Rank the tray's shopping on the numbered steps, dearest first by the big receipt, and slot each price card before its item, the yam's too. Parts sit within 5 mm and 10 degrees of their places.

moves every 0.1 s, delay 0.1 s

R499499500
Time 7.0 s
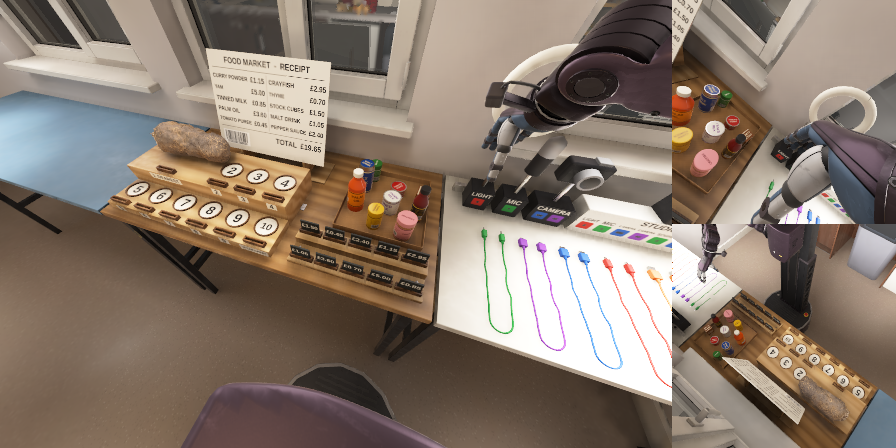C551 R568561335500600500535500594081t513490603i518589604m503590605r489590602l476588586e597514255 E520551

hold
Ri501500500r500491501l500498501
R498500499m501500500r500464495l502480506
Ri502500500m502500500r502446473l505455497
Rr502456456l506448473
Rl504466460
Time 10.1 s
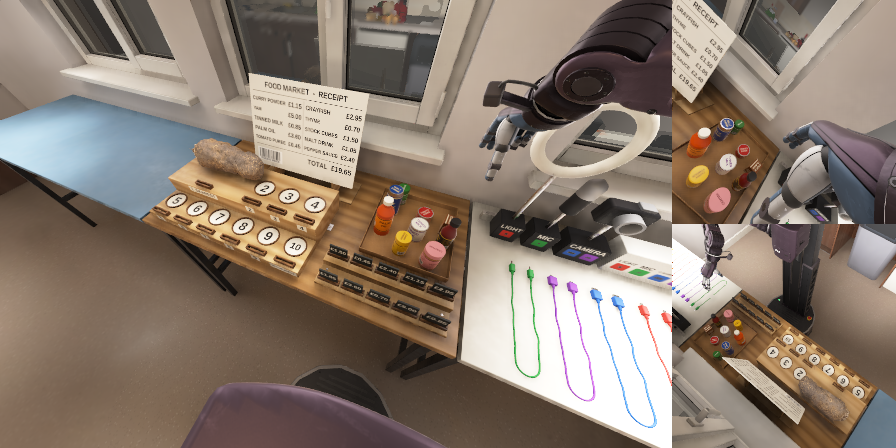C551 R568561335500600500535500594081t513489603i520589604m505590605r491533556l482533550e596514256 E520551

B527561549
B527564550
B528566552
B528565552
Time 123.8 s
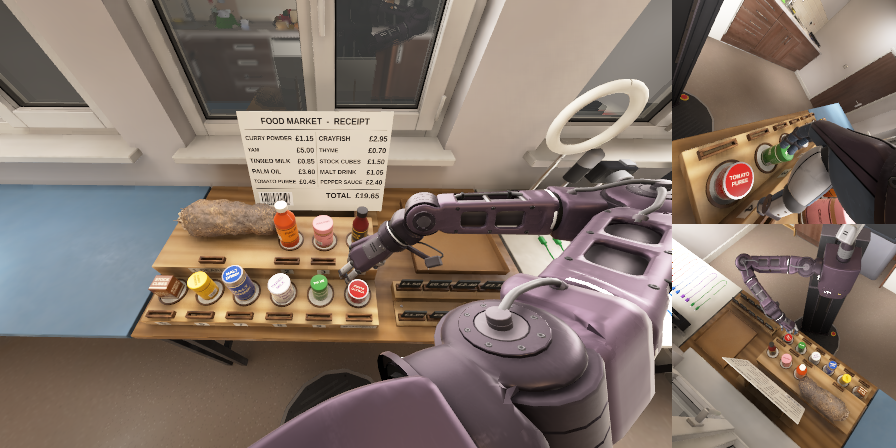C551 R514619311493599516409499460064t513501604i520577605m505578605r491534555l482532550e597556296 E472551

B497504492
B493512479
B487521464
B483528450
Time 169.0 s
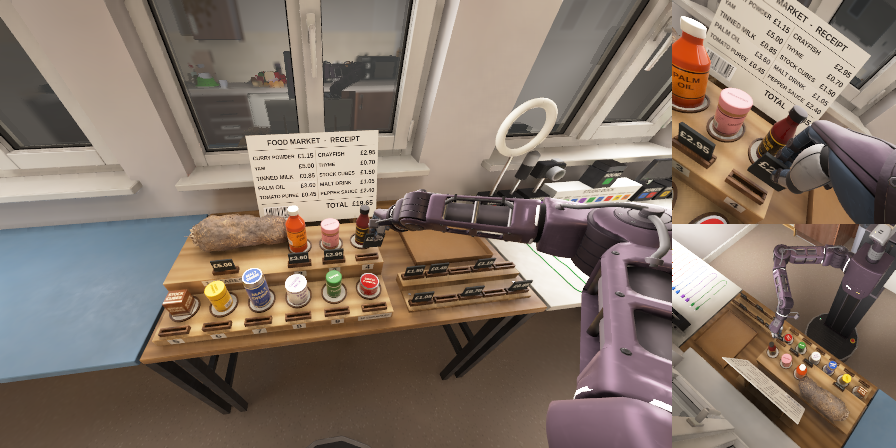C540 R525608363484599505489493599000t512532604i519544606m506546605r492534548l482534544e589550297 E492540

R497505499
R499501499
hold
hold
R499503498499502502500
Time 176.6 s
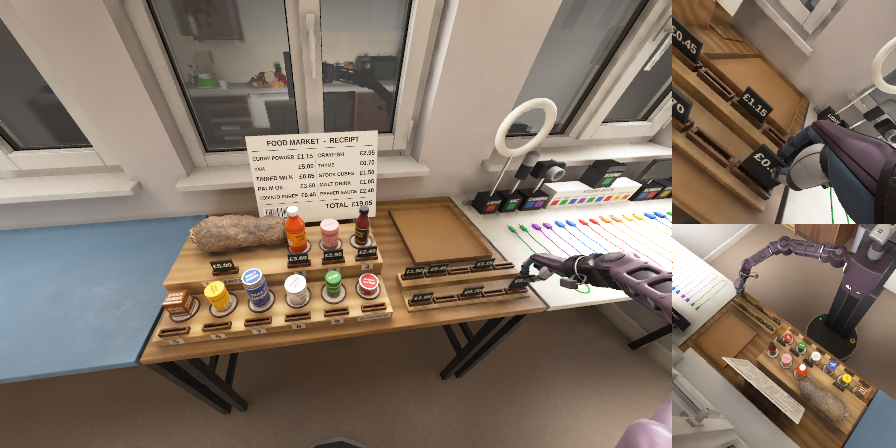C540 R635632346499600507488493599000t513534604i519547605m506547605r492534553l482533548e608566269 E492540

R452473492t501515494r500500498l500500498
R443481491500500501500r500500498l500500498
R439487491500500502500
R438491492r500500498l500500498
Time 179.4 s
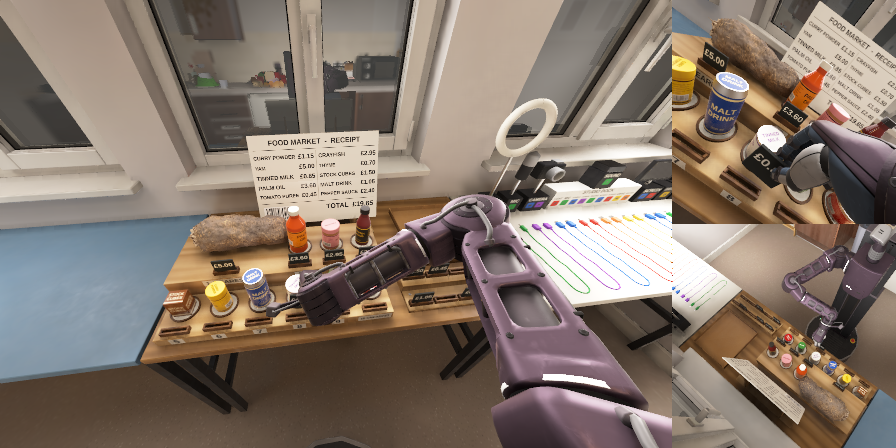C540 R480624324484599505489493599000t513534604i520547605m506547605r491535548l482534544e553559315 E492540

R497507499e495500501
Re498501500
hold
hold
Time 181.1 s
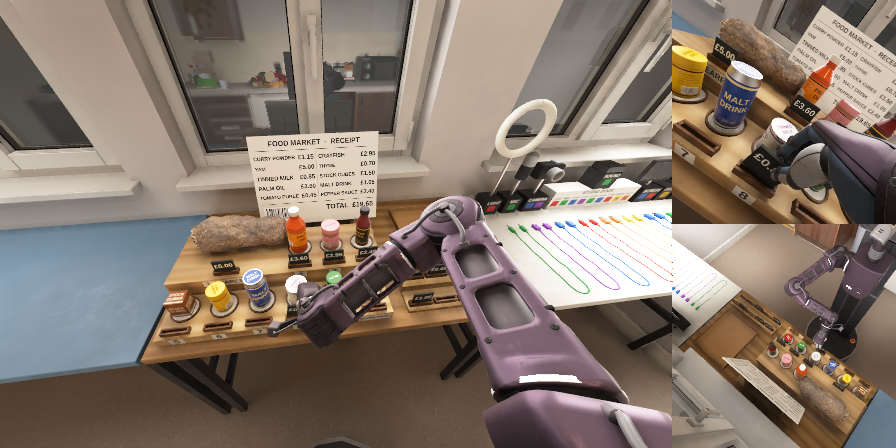C540 R478632323481598511487487598000t513534605i520547605m506547605r491536547l482535543e546561316 E492540

R502503500500500499500
R500503499501500495500
R496505498501500490500e477493502
R493506499502500488500e468489502
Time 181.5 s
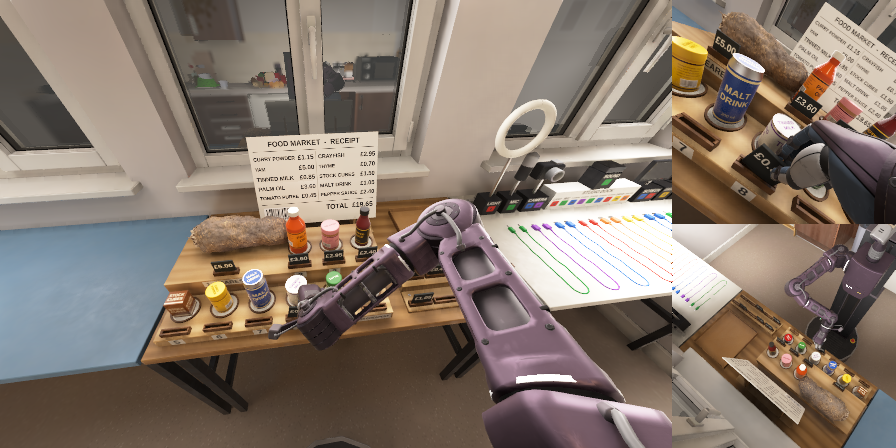C540 R479634323485598511486487598000t514534605i520547605m506547605r491536547l482535543e545562316 E492540

R493505500502500490500e471488501
R496502499501500494500e483493500
R499501499e494497500
hold
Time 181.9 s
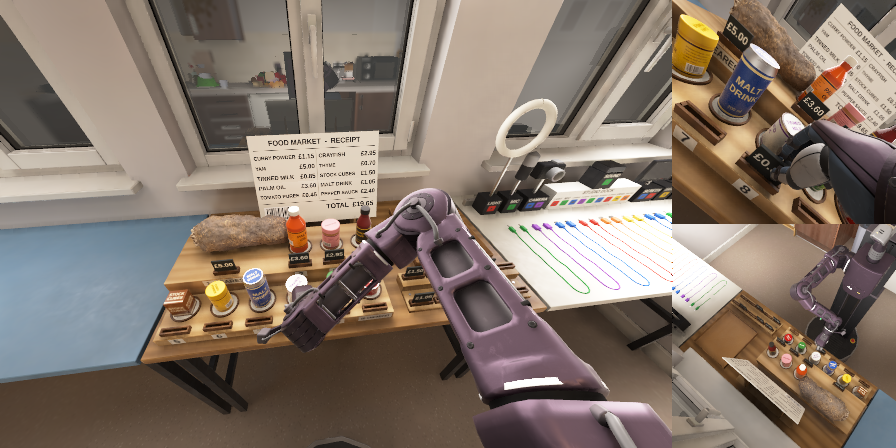C540 R478635323496599513485487598000t513534605i520547605m506546605r491536547l482535543e535557316 E492540

hold
hold
Rt501508497i499496498m499496498
R500499499t501500500i500499500m500499500
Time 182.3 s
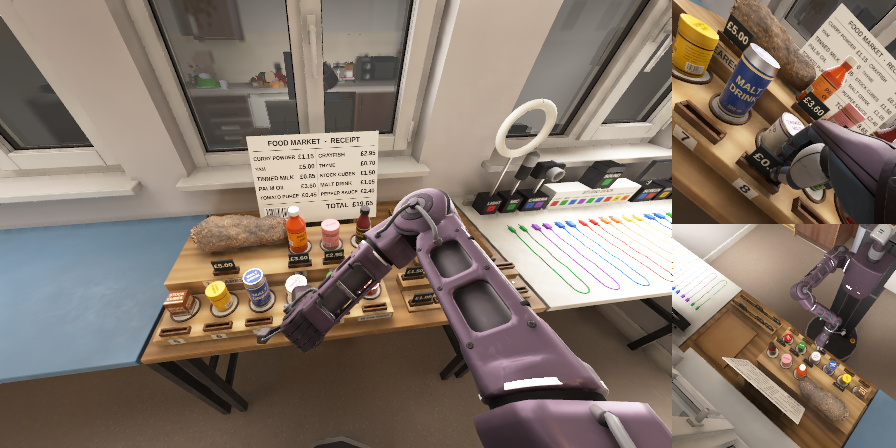C540 R478635323496599513485487598000t514534605i520547605m506546605r491536547l482535543e535557316 E492540

Rt500498500i500502500m500502500
R500497499t500496500i500504500m500504500
R501489500t499493500i500506500m500506500r500500501l500500501
R505480500t499497499i500502500m500502500r500498502
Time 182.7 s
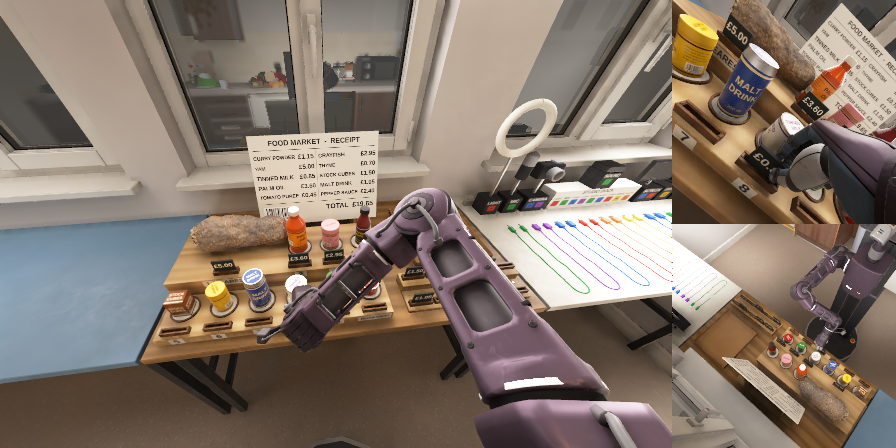C540 R478635323496599513485487598006t514531605i520550605m505549605r491536547l482535543e535557316 E492540

R519474503t499492499i500506500m500506500r500499505l500498504e519469499
R535475505t500495499i500504500r500499504l500499503e528461496
R548480507l501499504e543466493
R555486507499500499500t500498500r500500502l501499503e558482489
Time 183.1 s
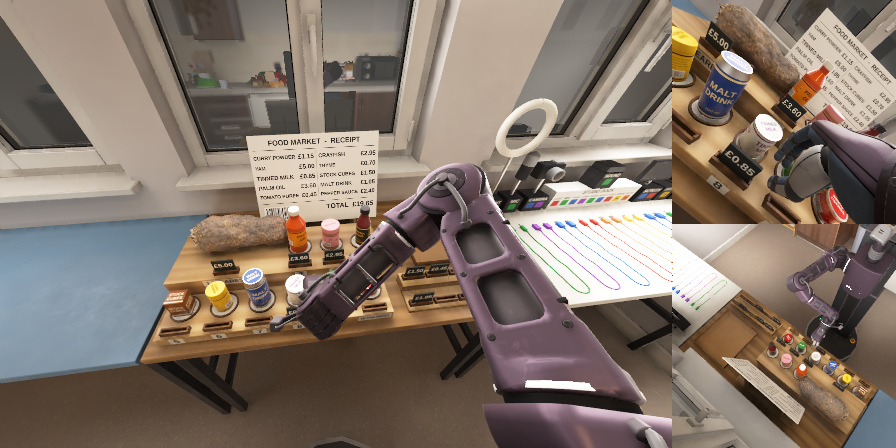C540 R487625325496599513485486598020t513524604i520555605m505555605r491534551l481534546e542547316 E492540

R557492507499501499500l501499503e564492485
R557496508499501499500r500500502e569501479
R557498508499501499500r500500502e573510471
R557500508l500500501e575519462
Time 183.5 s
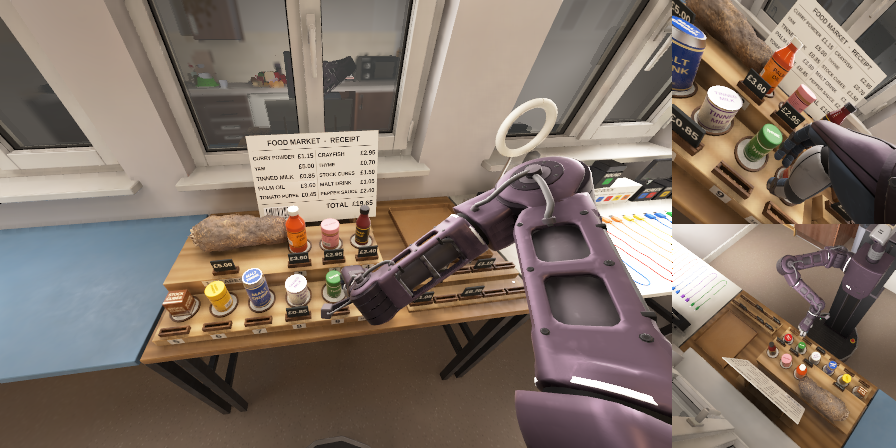C540 R510622328497599512485488598022t513522604i520556605m505556605r492534553l482533549e566542310 E492540

R557501508499500499500r500500502e572525453
R557502508499500499500e564526447
R558502508499501499500e556522443
R558502508499501500500e545520443
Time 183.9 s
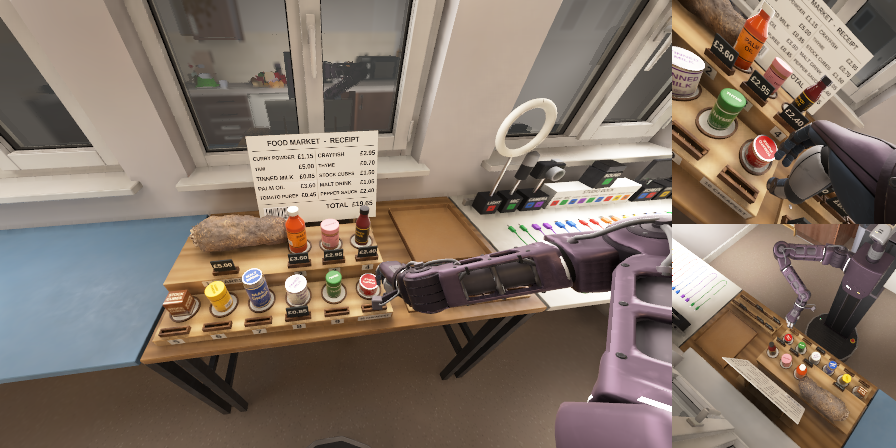C540 R532623331498599510486490598022t513522604i520556605m505556605r492534556l482533550e593551292 E492540

R558502509499501500500e536516445
R558502509499501499500e526510450
R557502509
R557503508
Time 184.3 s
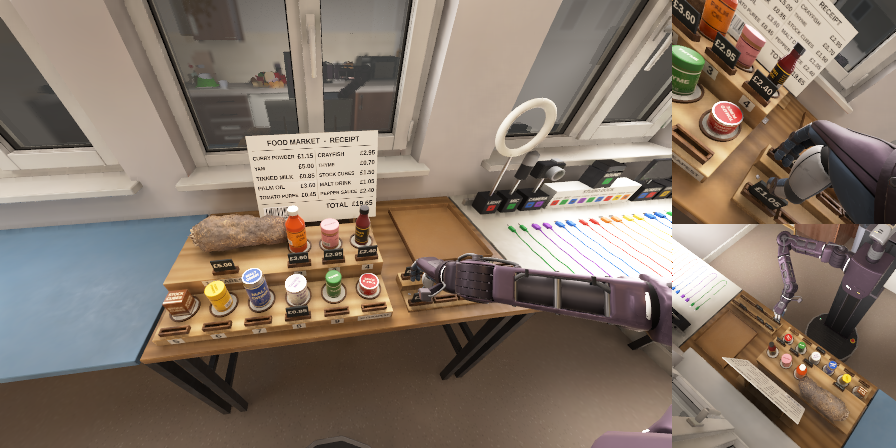C540 R555624335498600508487491599022t513522604i520556605m505556605r492534556l482533550e608557271 E492540

R557503509499500499500
R557504509499501499500
R556505509
R555506508
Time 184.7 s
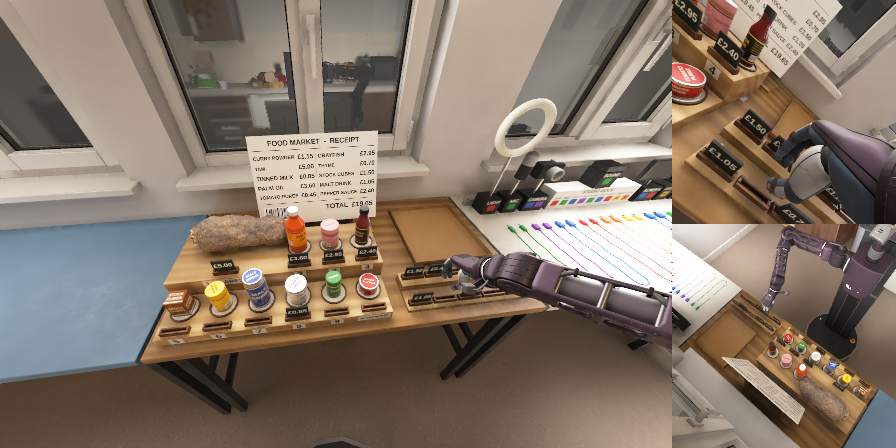C540 R578625338498600507488493599022t513522604i520556605m505556605r492534556l482533550e613558259 E492540

R549507507500500499500
R541508506
R526511504
R513512502
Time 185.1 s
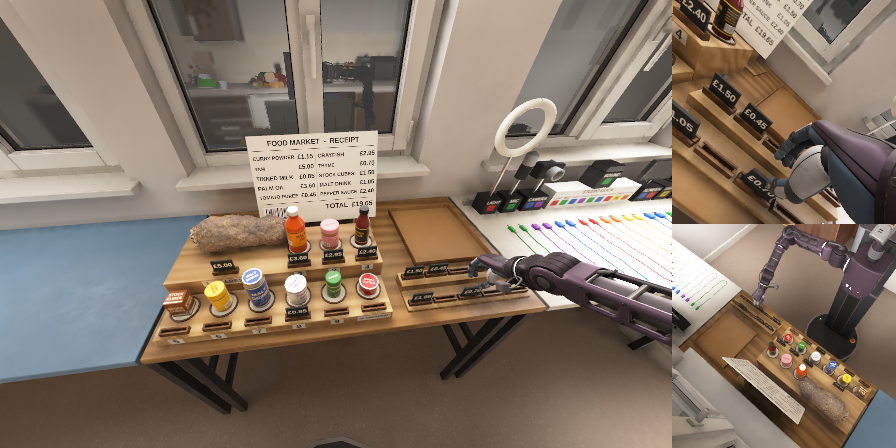C540 R597628341499600507488493599022t513522604i520556605m505556605r492534556l482533550e613559255 E492540

R504508501
hold
hold
hold
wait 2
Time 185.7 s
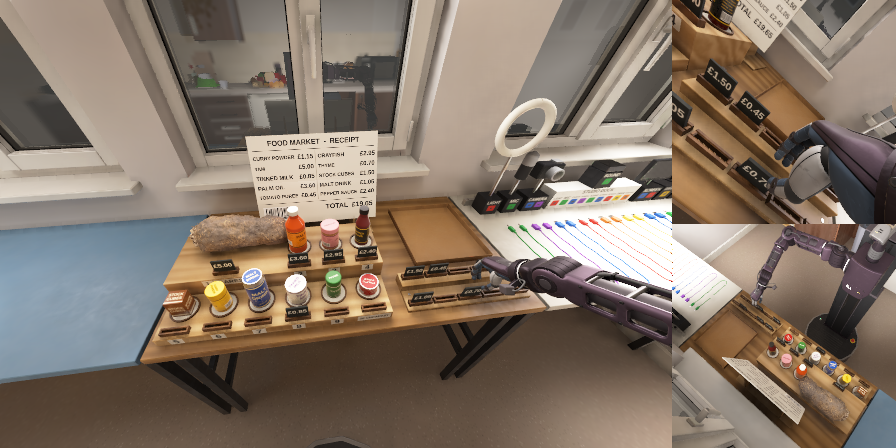C540 R599631341499600507488493599022t513522604i520556605m505556605r492534556l482533550e613559257 E492540

R497500500
hold
hold
hold
R498509500
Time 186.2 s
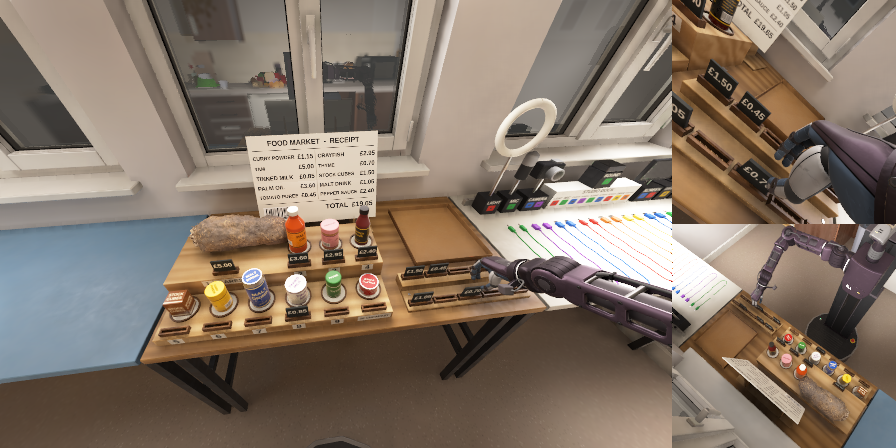C540 R599631341499600507488493599022t513522604i520556605m505556605r492534556l482533550e613559257 E492540

R498518500t500505500i500495500m500495500
R498521500
R498517500i500495500m500495500
R498510499t500504500i500494500m500495500
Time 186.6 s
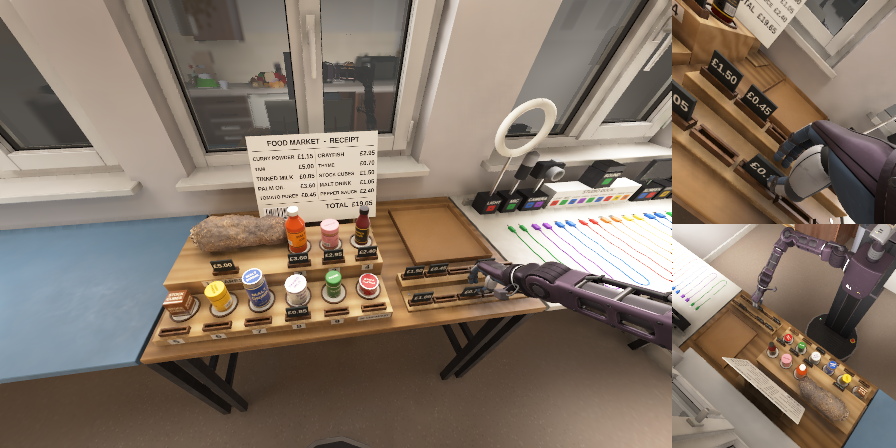C540 R599637342499600507488493599015t513525604i520553605m505553605r492534556l482533550e612560260 E492540

Rt500504500i500495500m500495500
Ri500494500m500495500
Rt500504500i499494500m500495500
R499500500t500504500i499495500m500495500
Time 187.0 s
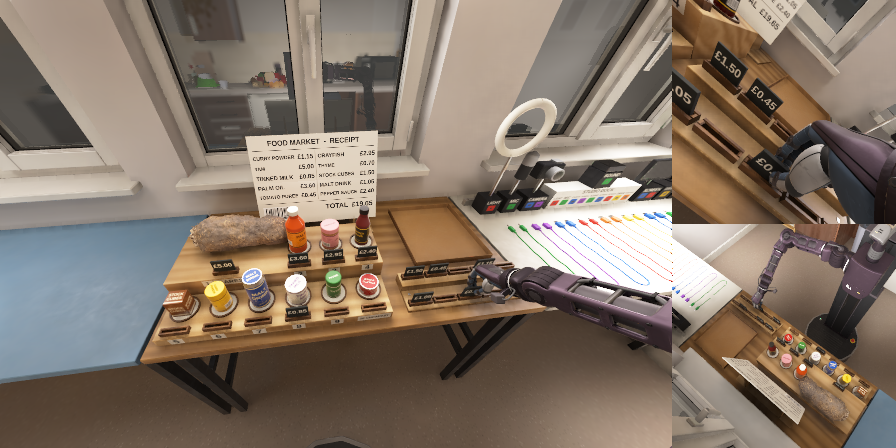C540 R598640341499600507488493599005t513530604i520547606m505547605r492534556l482533550e612560261 E492540

Rt500502499i499498499m500499499
Rt500508497i499496498m499497498r500500499l500500499
Rt501513495i498494497m499495497r500500497l501500498
Rt502516494i499495497m499495497
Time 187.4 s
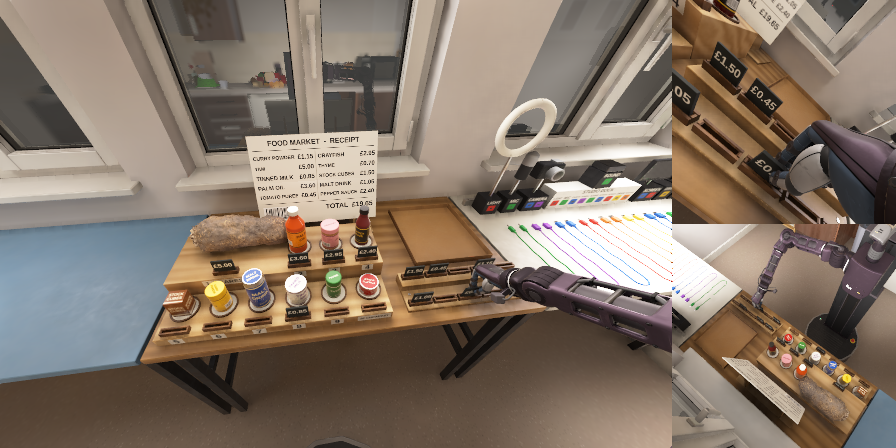C540 R598640342499600507488493599002t513530605i520543606m505545605r492534556l482533550e612560261 E492540

Rt502517494i499494497m500494497l501500498
Rr500500498l501500498
Rm500495498r500500498
Ri498494497r500500498l500500498
hold
Rr500500498l500500498
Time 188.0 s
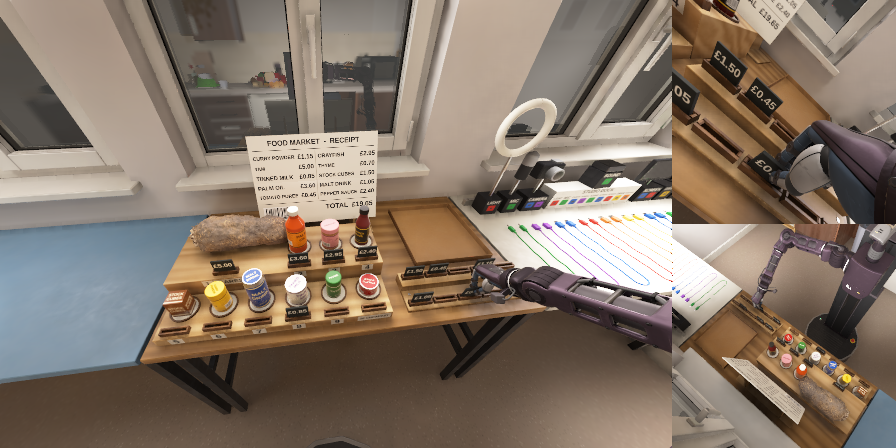C540 R598640342499600507488493599000t513530604i520543606m505543605r492534551l483533546e612560261 E492540

R499494500
R499483499
R492473498r500501498l500501499
R481466497
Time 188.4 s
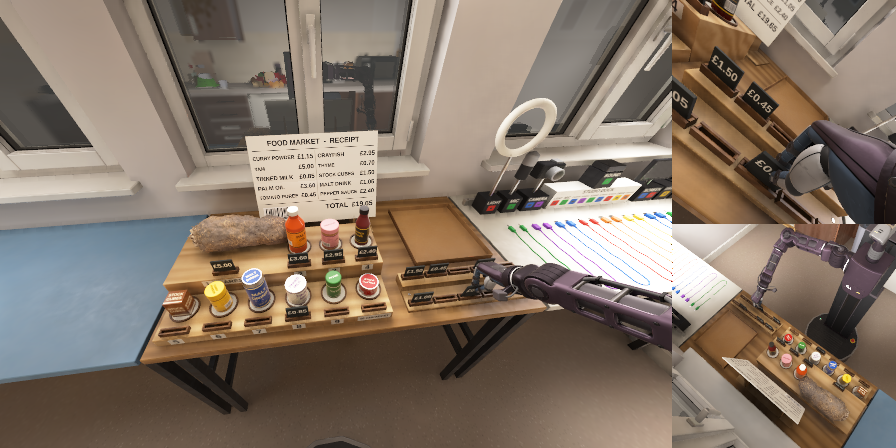C540 R598636341499600507488493599000t512530604i519542605m505544605r492534549l482533545e612560259 E492540

R467468495500500501500
R453473494
R445481492499500502500
R442487492499500503500
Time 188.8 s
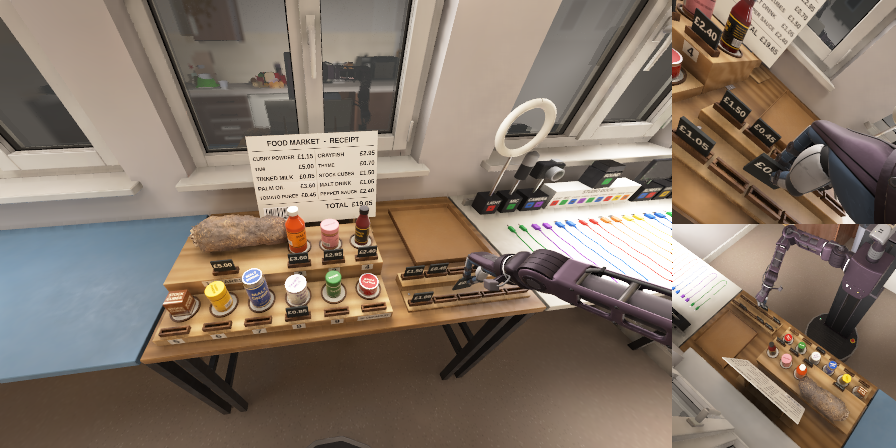C540 R585624340498600507488493599000t512530604i519542605m505544605r492535548l482534544e613559255 E492540

R441491492499500504500i499495498r500501499l500501499
R440494491499500504500
R440496491499500504500
R441497491500500503500
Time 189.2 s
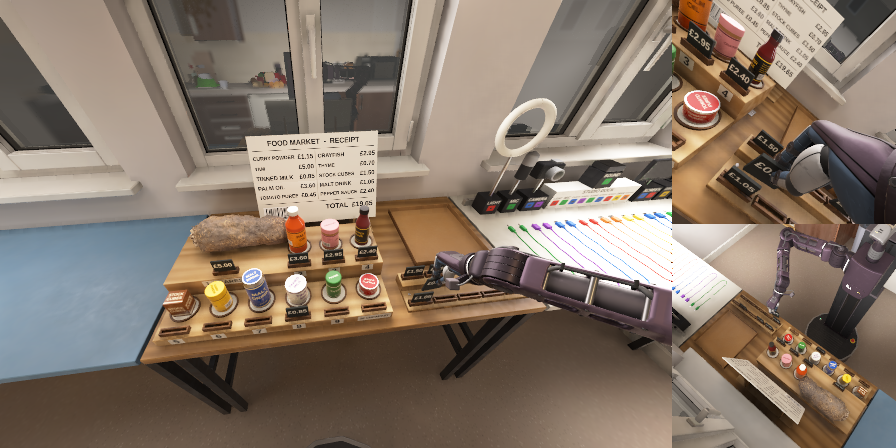C540 R562621336494600506488493599000t512530604i520542605m505544605r492535547l482535543e612558262 E492540

R440497492500499504500
R440498491499499504500e480500540
R441499491499500504500e474501543
R441500491500500503500e470504544
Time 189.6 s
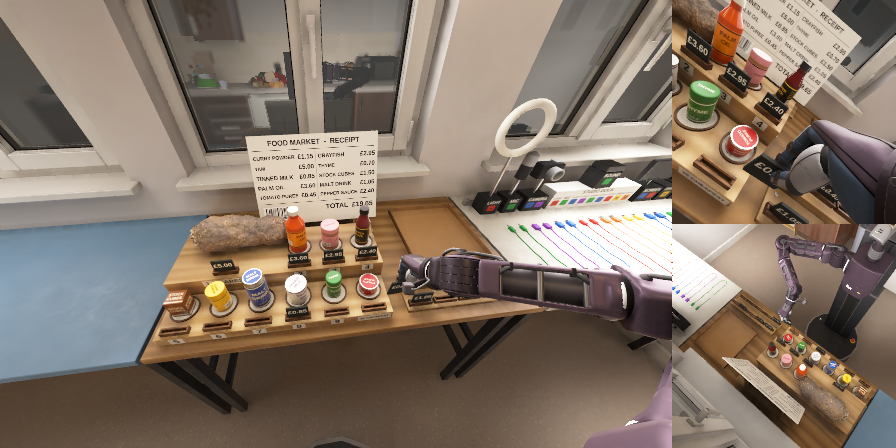C540 R538620333489599505488493599000t512530604i520542605m505544605r492535547l482535543e606559276 E492540

R441502491500500503500e464508544
R441503491499500504500e461509542
R445505492e458511538
R451508493500500502500e459513532
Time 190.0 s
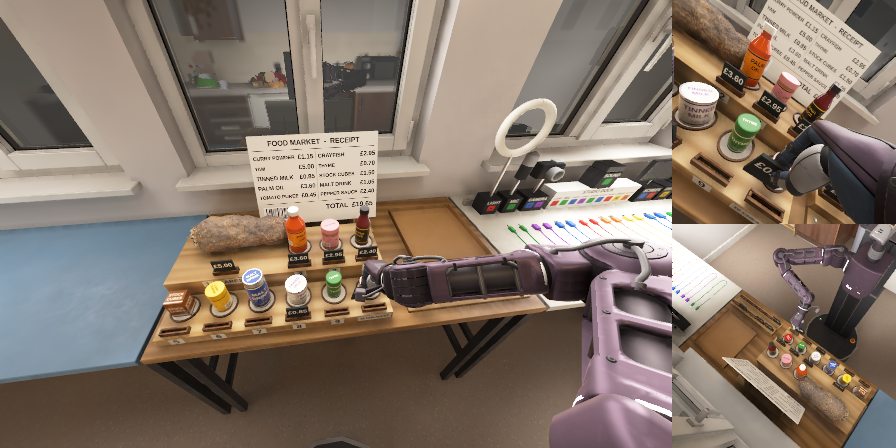C540 R515621330484599505489494599000t512530604i520542605m505544605r492535547l482535543e592561294 E492540

R464511494e466511523
R479514496e480511512
R491512498
hold
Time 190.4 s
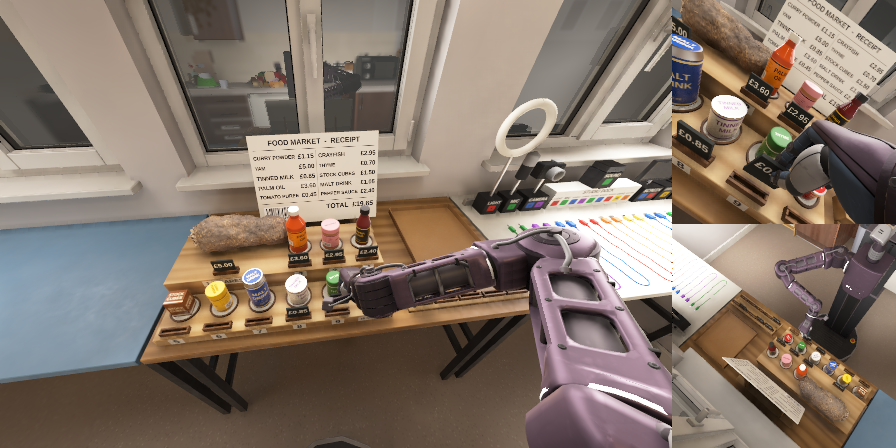C540 R503625328483599505489493599000t512530604i520542605m505544605r492535547l482535543e579565304 E492540

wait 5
R500499499
hold
hold
hold
R498502499499502499500
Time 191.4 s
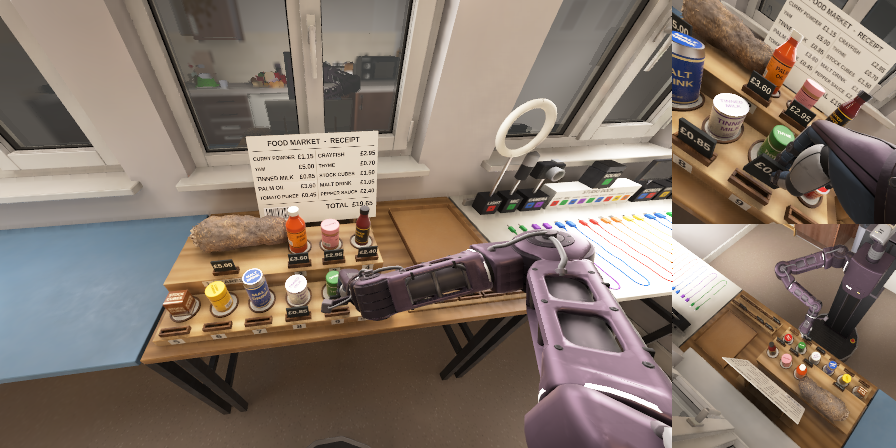C540 R503626328483598505489493599000t512530604i520542605m505544605r492535547l482535543e579567304 E492540

R497504499497504499500
R496505499496506499500
R497505499496507499500e490498506
R498506499497506498500e489495507
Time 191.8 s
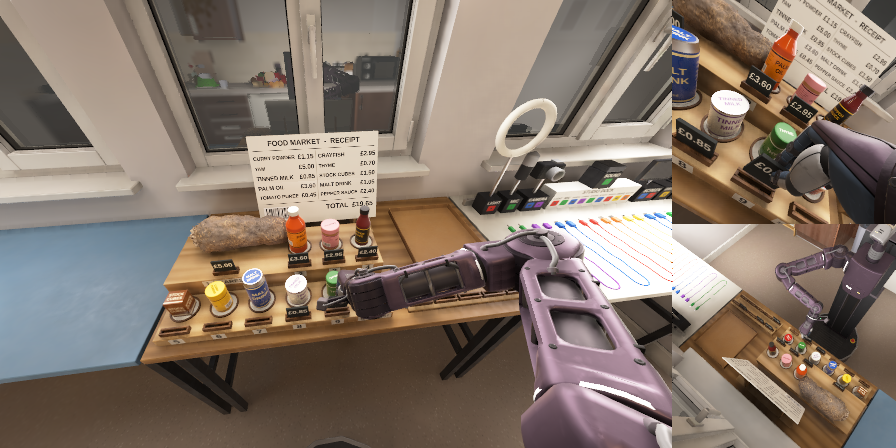C540 R502628328485599502495497600000t512530604i520542605m505544605r492535547l482535543e577567305 E492540

R499508499498503499500e493494505
R499509499e496500502
R500509499499500500500t504517493i499496498r499501499
R501506499
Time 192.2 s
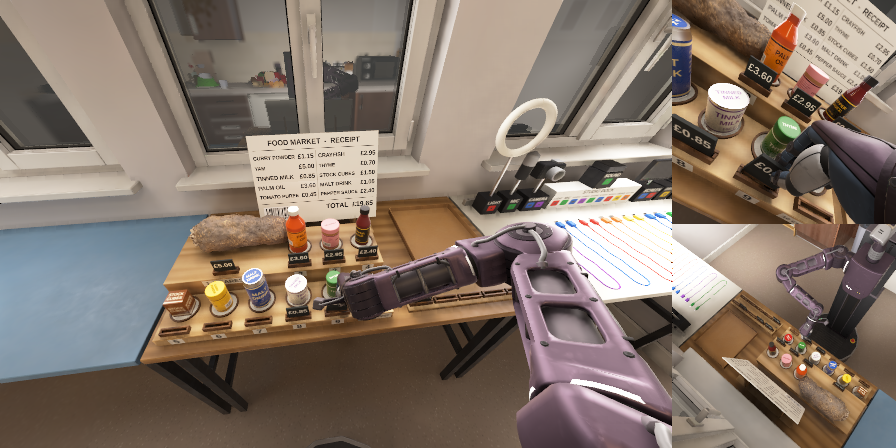C540 R502631328486599500498500600000t512530604i520542605m505544605r492535547l482535543e574566307 E492540

R502503500500500499500
R500503499501500495500e494504502
R495506498502500490500
R491507497501500489500e470492514
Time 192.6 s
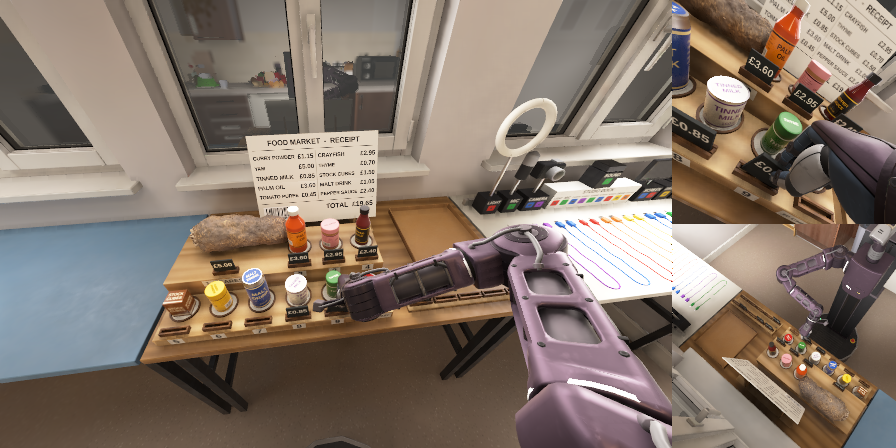C540 R503633328490599500499500600000t513530604i520542605m505544605r491536547l482535543e573567307 E492540

R493506499501500490500e467480515
R497503500501500493500e476479511
hold
hold
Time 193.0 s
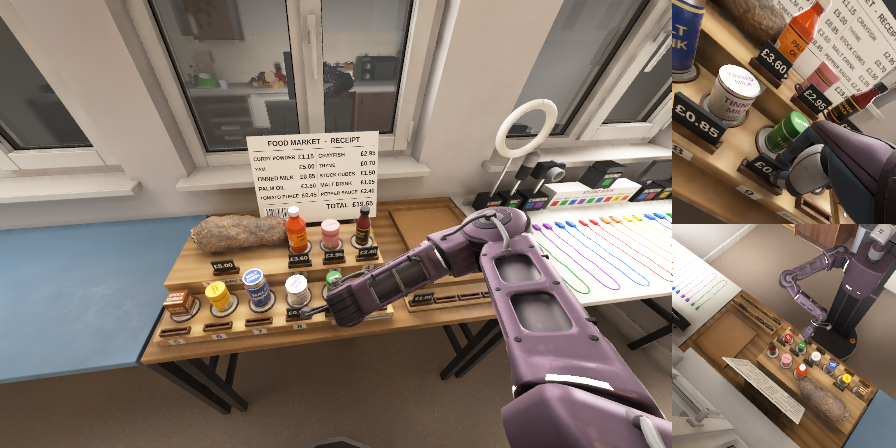C540 R501635327501600502498498600000t513530604i520542605m505544605r491536547l482535543e562562312 E492540

hold
hold
R499499499t501509498i499498500m500497499
R499498499t499500500i500501500m500499500e498494501
Rt500498500i500502501m500502500e495490502
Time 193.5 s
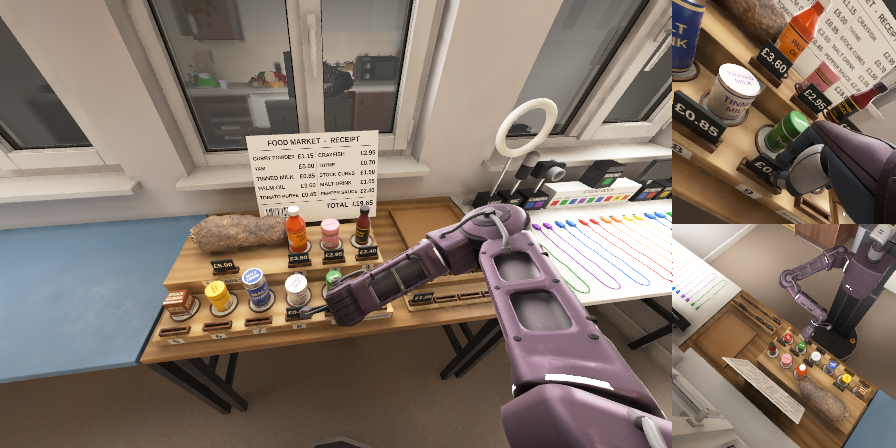C540 R501635327502600502498498600000t513530604i520542606m505544605r491536547l482535543e562562312 E492540

R499496500t500496499i500503500m500504499
R500488500t501495499i500509500m500507499r500500501l500500501
R504479501t500498500i500506500m500503500l501498502
R516472505t500494501i500511500m500508501r500498505l500499504e513464494
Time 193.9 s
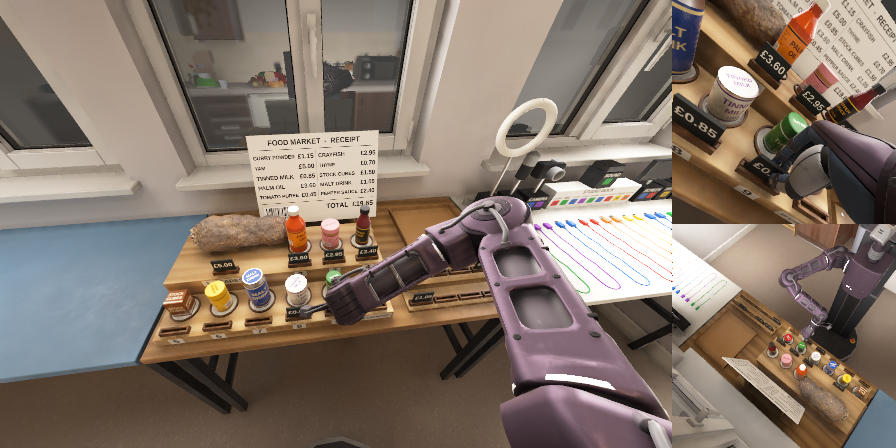C540 R501633327502600502498498600008t512527604i520546606m506548605r491536547l482535543e561558313 E492540

R529470511t500497501i500507500r500499503l500499503e525458488
R540473515501499500500r500499505
R546480517r500499504l500500501
R550486518501498501500r500499504l501500501
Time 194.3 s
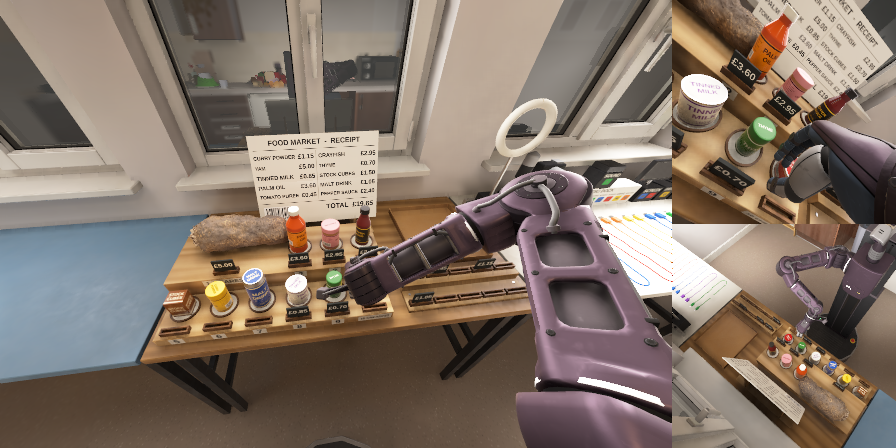C540 R512622332501600502498498600021t512522605i520556606m506555606r491535551l481533546e571546308 E492540

R550489519501497501500l501500501e554509462
R550491520501497500500l501500501e552521459
R551493520501497500500r500500501l500500501e543520460
R552494520502498500500l500500501
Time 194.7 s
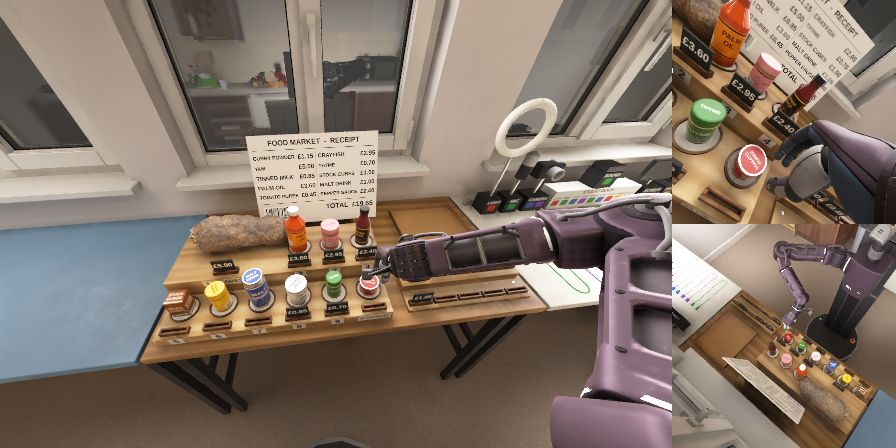C540 R531617339500600503494497600022t513522605i520557606m506556606r491534555l482533548e592547294 E492540

R551496519502498500500l500500501
R552498519502497500500l500500501e523510468
R552499520l500500501
R551503519501498500500
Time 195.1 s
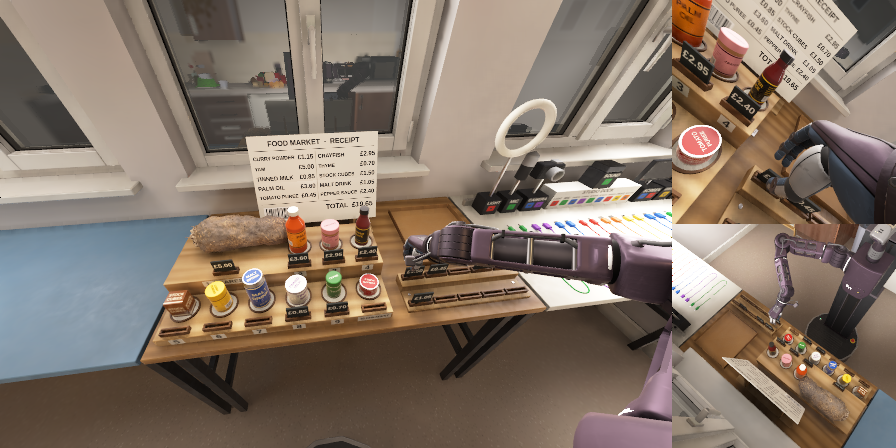C540 R552616347499600505491495599022t513522605i520557606m506556606r491534556l482533549e603552280 E492540

R549506519501498500500
R542512516501498500500l501500501
R533516513
R519518507
